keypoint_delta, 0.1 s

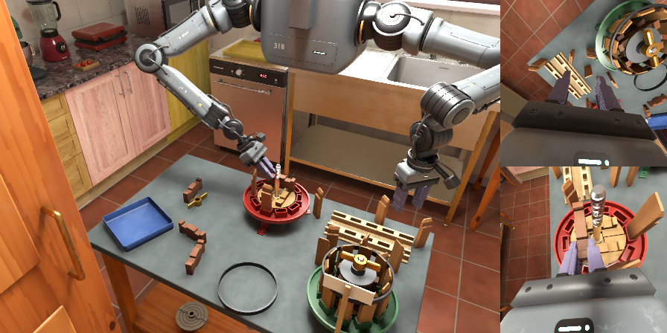R 74 786 1068, 63 71 -32, -46 1 -89, 19. L 406 629 726, 0 100 0, -96 0 -27, 48. Base. Camera 1731, 0 58 82, 100 0 0

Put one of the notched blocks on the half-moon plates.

R500505500491500483509500517
